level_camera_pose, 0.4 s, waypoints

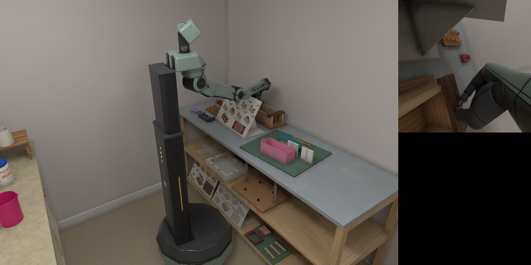R 437 941 2326, 31 85 43, -78 -3 63, 8, tips 20 36 148, 21 74 149, 8 52 85, -13 48 76. Base. Camera 1080, -2 47 88, 100 5 0
R609735832531585543422497563008t500500500i500500500m500500500r500500500 B500500500

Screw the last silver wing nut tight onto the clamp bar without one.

R609735832531590529437496578000t501506499i501494499m500500493r500501495
